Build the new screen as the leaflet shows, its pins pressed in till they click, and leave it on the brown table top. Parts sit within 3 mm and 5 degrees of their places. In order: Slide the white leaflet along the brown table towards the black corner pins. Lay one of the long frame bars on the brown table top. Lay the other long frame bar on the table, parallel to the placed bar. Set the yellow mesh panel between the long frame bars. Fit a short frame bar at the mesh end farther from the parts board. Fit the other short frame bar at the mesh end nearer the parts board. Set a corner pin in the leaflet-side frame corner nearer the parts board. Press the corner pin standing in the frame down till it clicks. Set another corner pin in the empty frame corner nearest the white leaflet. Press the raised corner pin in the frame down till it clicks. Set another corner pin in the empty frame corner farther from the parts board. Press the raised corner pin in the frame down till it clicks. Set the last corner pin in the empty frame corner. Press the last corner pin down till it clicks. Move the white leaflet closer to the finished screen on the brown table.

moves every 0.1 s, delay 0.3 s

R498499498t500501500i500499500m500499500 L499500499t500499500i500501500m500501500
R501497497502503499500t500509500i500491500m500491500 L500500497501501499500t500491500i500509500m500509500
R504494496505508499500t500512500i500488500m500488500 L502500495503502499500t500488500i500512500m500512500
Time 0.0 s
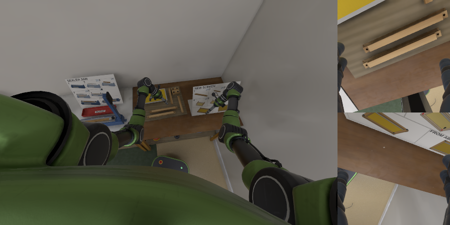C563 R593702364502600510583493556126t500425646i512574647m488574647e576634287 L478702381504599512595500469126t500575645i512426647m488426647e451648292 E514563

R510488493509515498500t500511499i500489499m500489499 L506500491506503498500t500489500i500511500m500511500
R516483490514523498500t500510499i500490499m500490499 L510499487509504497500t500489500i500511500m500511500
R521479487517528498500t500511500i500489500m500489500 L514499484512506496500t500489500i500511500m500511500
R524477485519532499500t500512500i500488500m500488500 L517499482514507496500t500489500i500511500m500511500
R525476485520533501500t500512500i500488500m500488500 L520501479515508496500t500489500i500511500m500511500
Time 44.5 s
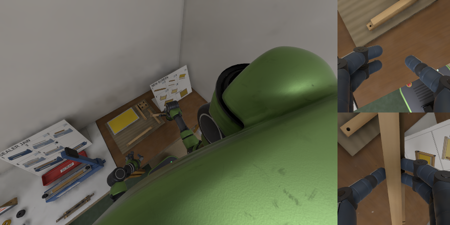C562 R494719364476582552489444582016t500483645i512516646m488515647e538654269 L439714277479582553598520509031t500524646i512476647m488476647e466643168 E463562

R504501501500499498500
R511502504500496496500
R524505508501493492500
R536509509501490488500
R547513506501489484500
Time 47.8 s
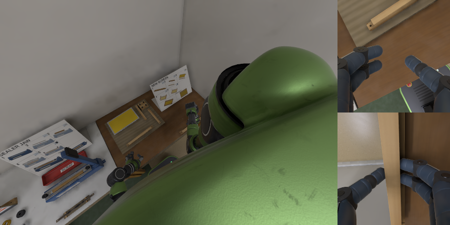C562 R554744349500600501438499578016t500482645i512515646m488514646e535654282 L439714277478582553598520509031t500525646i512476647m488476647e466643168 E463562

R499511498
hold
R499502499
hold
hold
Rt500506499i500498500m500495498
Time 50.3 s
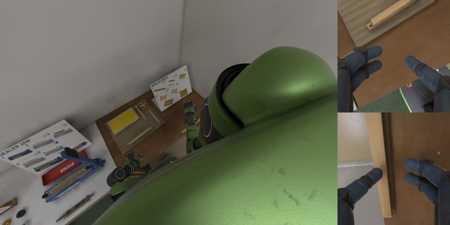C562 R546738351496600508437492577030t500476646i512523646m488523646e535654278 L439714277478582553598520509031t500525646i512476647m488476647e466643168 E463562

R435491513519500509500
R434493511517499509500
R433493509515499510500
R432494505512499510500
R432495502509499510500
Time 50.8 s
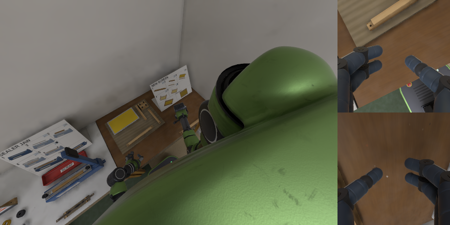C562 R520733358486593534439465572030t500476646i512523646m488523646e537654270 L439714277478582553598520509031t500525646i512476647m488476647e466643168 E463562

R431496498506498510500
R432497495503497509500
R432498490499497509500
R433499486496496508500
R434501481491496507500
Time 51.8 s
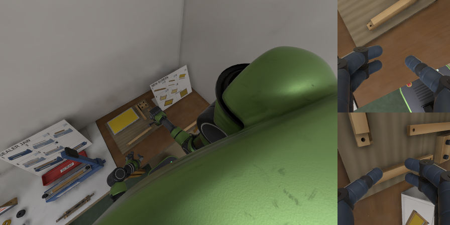C562 R464730352464586537446449567030t500476646i512523646m488523646e532654280 L439714277478582553598520509031t500524646i512476647m488476647e466643168 E463562

R464508463478496495500
R468508464477496494500
R472507465478496493500
R475507467479496493500
R481506473483497494500
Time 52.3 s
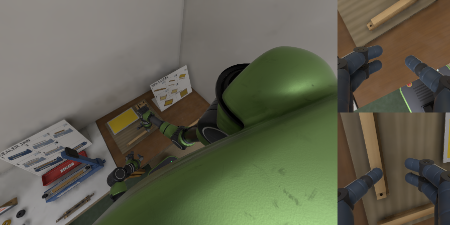C562 R445733337468594508440473576030t500476646i512523646m488523646e517651291 L439714277478582553598520509031t500524646i512476647m488476647e466643168 E463562

R486505480487498496500
R492503487
R496501493496499499500
hold
hold
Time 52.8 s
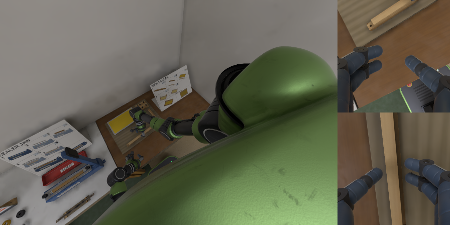C562 R437736324476595481436499576030t500476646i512523646m488523646e499643302 L439714277479582553598520509031t500524646i512476647m488476647e466643168 E463562

hold
R500509499
R500517499501500500500
R500523499
R499522500
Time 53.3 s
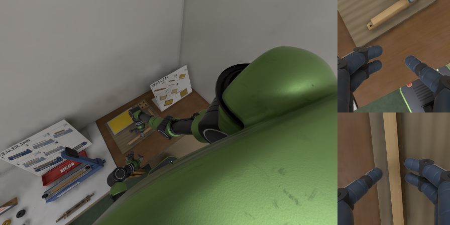C562 R436736324477595479435501576030t500476646i512523646m488523646e498643303 L439714277479582553598520509031t500524646i512476647m488476647e466643168 E463562

R500516499
R500509499
R500504499
hold
hold
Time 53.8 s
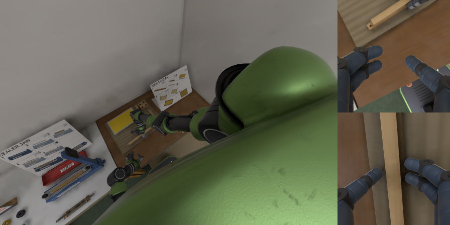C562 R436744324477595480435500576030t500476646i512523646m488523646e492638307 L439714277479582553598520509031t500525646i512476647m488476647e466643168 E463562

hold
Rt500505500i500497501m500497501
Ri500491501m500496501
Rt500505500i500495500m500495500
Rt500505500i500494500m500494500
Rt500502499i500498499m500498499
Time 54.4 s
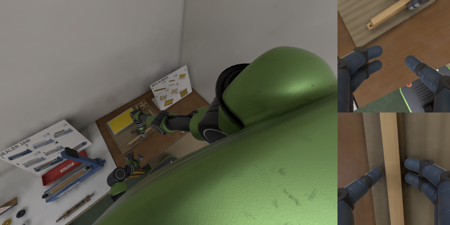C562 R436744324477595480435500576029t500477646i512523646m488523646e491637308 L439714277479582553598520509031t500524646i512476647m488476647e466643168 E463562

Rt500504498i500495498m500496498
Rt500507497i500493498m500494498
Rt500509497i500493498m500493498
R499500499
R500495499
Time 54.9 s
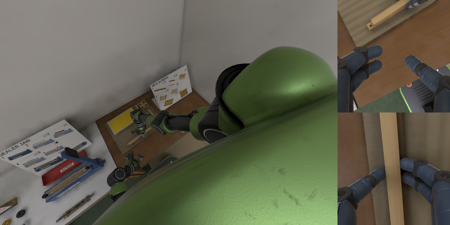C562 R436744324477595480435500576018t500482645i512516647m488518647e491637308 L439714277479582553598520509031t500524646i512476647m488476647e466643168 E463562

R501488499500501500500t500507498
R505479502502506500500
R511472506503512499500
R520471511505520498500
R526474515506527498500
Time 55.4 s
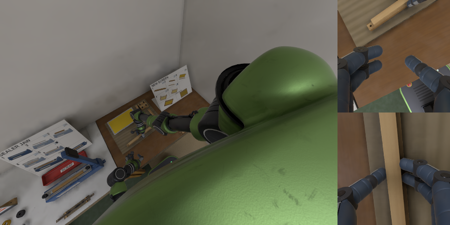C562 R437743324477595480435500576017t500483645i512516647m488518647e494639306 L439714277479582553598520509031t500524646i512476647m488476647e466643167 E463562

R531479517506532499500
R533483519507535501500
R535485520506536502500
R536487521506537503500
R537488521504538504500
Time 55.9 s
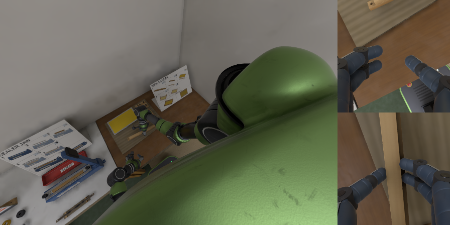C562 R444732329475597494460495591017t500483645i512516647m488518647e513650295 L439714277479582553598520509031t500524646i512476647m488476647e466643168 E463562

R537490522503538505500
R537492522502538506500
R537494523500538506500
R538496523499538506500
R538497524498538507500
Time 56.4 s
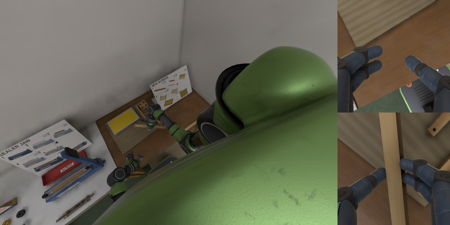C562 R459726339473595515513488598017t500483645i512516647m488518647e530654282 L439714277479582553598520509031t500524646i512476647m488476647e466643168 E463562

R538499524497538507500
R538501524496539507500
R538502525496539507500
R538503524496538506500
R537504525495538506500
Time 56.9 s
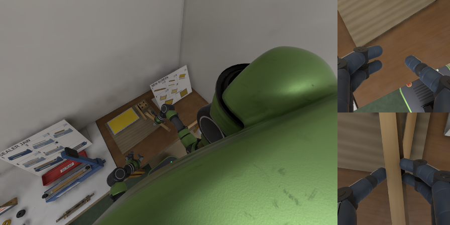C562 R477724352477593528569496572017t500483645i512516647m488518647e538654270 L439714277479582553598520509031t500525646i512476647m488476647e466643168 E463562

R537506524495538505500t500506498m500492497
R537507525495538504500
R537509524495538503500
R536510524495538501500
R536512524496538500500
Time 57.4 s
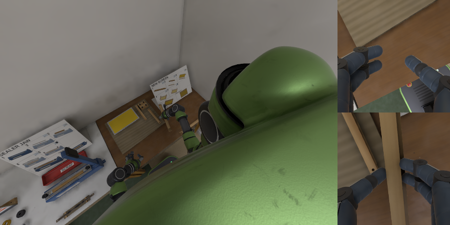C562 R492725362484594531595507530017t500483645i512516647m488518647e538654267 L439714277479582553598520509031t500525646i512476647m488476647e466643168 E463562

R535514525496538498500
R534516524496538496500
R533517524497537495500
R531518523498536494500
R529519521499534493500
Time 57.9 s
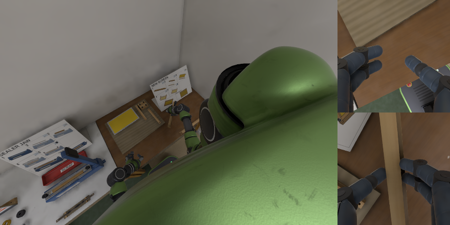C562 R508730372498596529596510474017t500483645i512516647m488518647e536654268 L439714277479582553598520509031t500524646i512476647m488476647e466643168 E463562

R526520519500530493500
R520521515501523494500
R513521511502516495500
R506516505
R502509501
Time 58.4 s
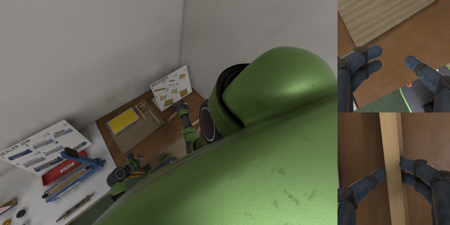C562 R523738382518596520570501429017t500483645i512516647m488518647e535654276 L439714277479582553598520509031t500524646i512476647m488476647e466643168 E463562

hold
hold
hold
hold
hold
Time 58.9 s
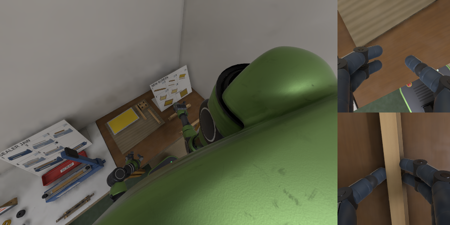C562 R527744385525595518560500420017t500483645i512516647m488518647e534654281 L439714277479582553598520509031t500524646i512476647m488476647e466643168 E463562

R498506499500501500500
R498510498501502499500
R498510498
R499507498
hold
hold
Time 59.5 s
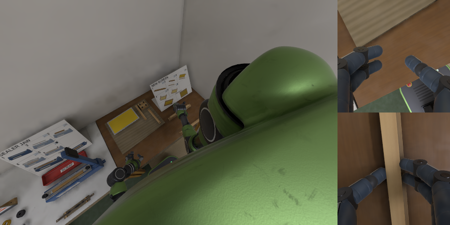C562 R527746385526595519559500419017t500483645i512516647m488518647e534654283 L439714277478582553598520509031t500524646i512476647m488476647e466643168 E463562

hold
R499501498
R499501498500499500500
hold
hold
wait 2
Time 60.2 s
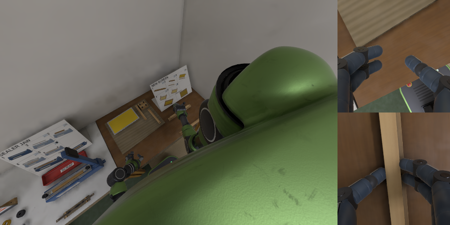C562 R527747385526595519559500419017t500483645i512515647m488518646e534654283 L439714277478582553598520509031t500524646i512476647m488476647e466643168 E463562

R500501497
hold
hold
hold
Rt500505499i500495498m500494498 L499493498
Rt500502499i500498499m500498499 L499484498501500499500
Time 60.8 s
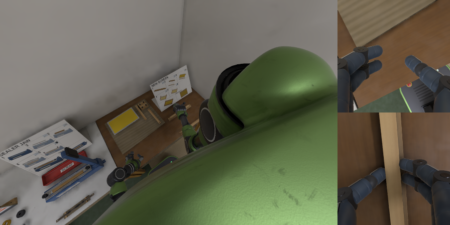C562 R527747385526595519559500419017t500482645i512515647m488518646e534654283 L439714277479582553598520509031t500524646i512476647m488476647e466643168 E463562

Rt500499500i500501500m500501500 L498471498501501498500
R499499498t500498500i500503500m500503500 L498461498501501497500
R499493498t500497500i500504500m500504500 L498452498
R498484498500499500500t500496500i500505500m500505500 L498447498
R492474498501497502500i500506500 L498447498
R485467498503493505500 L498450498500500501500
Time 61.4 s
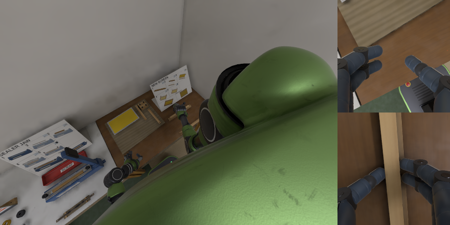C562 R527747384526595519559500419020t500480645i512516647m488519646e534654282 L439705277480582554598518508031t500525646i512476647m488476647e468642167 E463562

R475463497506488508500t500499500 L498460498499499502500
R467461497509484511500t500499500 L498470498499499503500
R459459496511480512500 L498483498
R454459497513478513500 L498492499
R450459496514476512500 L498498499
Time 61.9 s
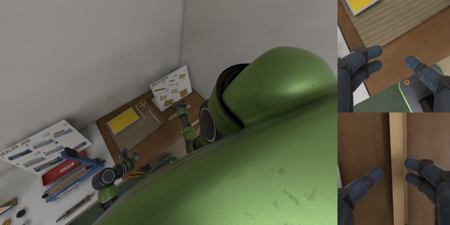C562 R523736384520595523564505424030t500476645i512523647m488523646e535654276 L439684276480582554598518508031t500524646i512476647m488476647e468641166 E463562

R448460496514476511500 L498500499
R447461497513476508500
R446462497512477506500
R445463497510477503500
R444464497508477501500
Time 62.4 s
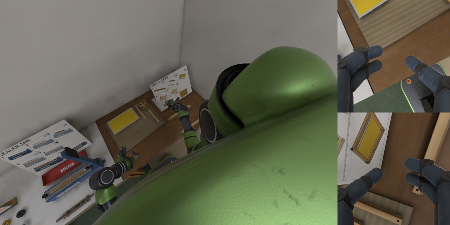C562 R504719383494591542582528450031t500476645i512523647m488523646e537654267 L439679277478582553598520509031t500524646i512476647m488476647e467641166 E463562

R443465497507477499500
R442466497506477497500
R442467497505477496500
R441467497504478495500
R441469498504478494500
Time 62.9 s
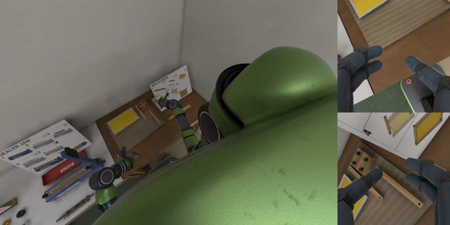C562 R480703383475583549592537484031t500476645i512523647m488523646e537654270 L439679277478582553598520509031t500525646i512476647m488476647e467641166 E463562

R440470497504478494500
R440472497505477494500
R439472497505477494500
R439473497506477494500
R439475497506477494500
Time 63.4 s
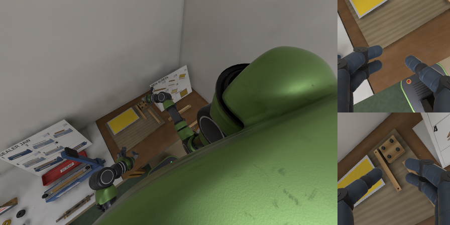C562 R453688381465582545594528521031t500476645i512523647m488523646e529654286 L439679277478582553598520509031t500524646i512476647m488476647e467641166 E463562

R440477497506477494500
R443478497506478494500
R452482497505482495500
R464487497504487496500
R478492497503492498500
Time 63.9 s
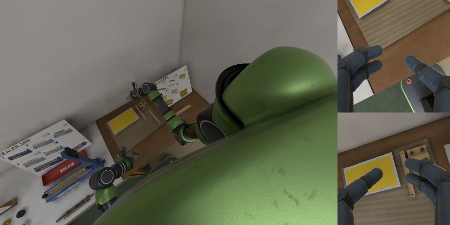C562 R429678381459582540585518550031t500476645i512523647m488523646e518650298 L439679277478582553598520509031t500525646i512476647m488476647e467641165 E463562

hold
hold
hold
hold
hold
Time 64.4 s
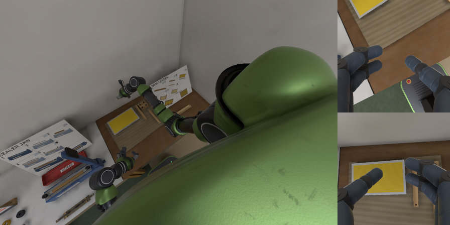C562 R415673380456582537575510566031t500476645i512523647m488523646e508645306 L439679276478582553598520509031t500525646i512476647m488476647e467641165 E463562

hold
hold
L497502497
hold
L497502497
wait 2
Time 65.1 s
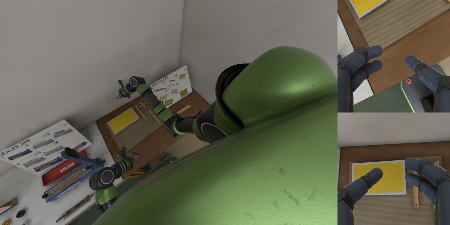C562 R415673380456582537574510566031t500476645i512523647m488523646e508645306 L439679276479582553598520509031t500525646i512476647m488476647e467641165 E463562

B500501500
B500505498
B500510497
R498500497 B500509497
hold
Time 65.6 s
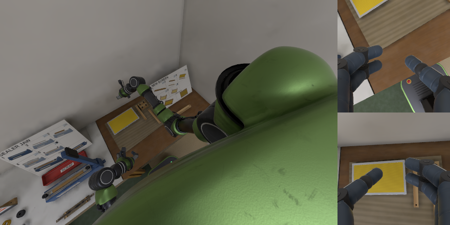C562 R415673380456582537574510566031t500476645i512523647m488523646e508645306 L439679276478582553598520509031t500525646i512476647m488476647e468641165 E463562

hold
L501501500
hold
hold
hold
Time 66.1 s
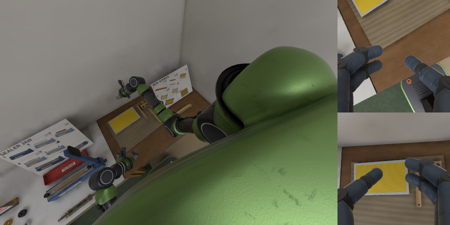C562 R415673380456582537574510566031t500476645i512523647m488523646e509645307 L439679277479582553598520509031t500524646i512476647m488476647e469641166 E463562

hold
hold
hold
hold
hold
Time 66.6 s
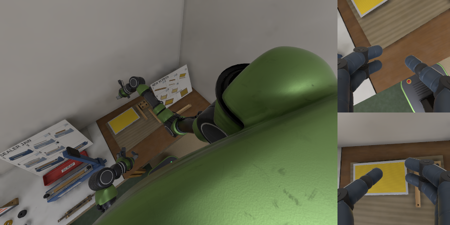C562 R415673380456582537574510566031t500476645i512523647m488523646e508645306 L439679276479582553598520509031t500525646i512476647m488476647e468641166 E463562

hold
hold
R499503498e503504501 L498504497e490505499
R500508498e503509501 L499509497e490510499
R500515498e503516502 L499516498e490517499
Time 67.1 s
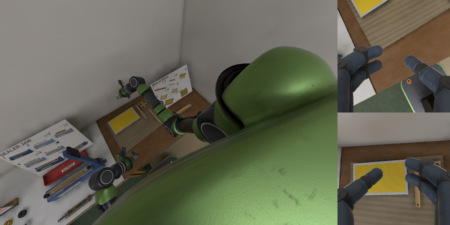C562 R415673380456582537574510566031t500476645i512523647m488523646e508645306 L439679276478582553598520509031t500524646i512476647m488476647e468641165 E463562

R500522498e503522502 L499522498e490523499
R500528499e503526501 L498528498e490527499
R499533499e503528501 L498534498e491528498
R499533498e503528501 L498534498e491528498
R500530498e503527501 L499531498e490528499
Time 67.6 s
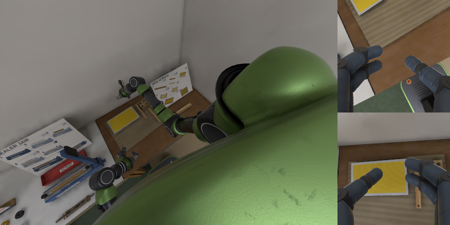C562 R415673380456582537574510566031t500476645i512523647m488523646e508645306 L439679276479582553598520509031t500525646i512476647m488476647e468641165 E463562

R500526498e503527501 L499526498e490528499
R500525499e502527502 L499526498e490528499
R500526499e502527502 L498527498e491528499
R499526499e502527502 L498527498e491528500
R499527498e502527501 L498527498e491528500
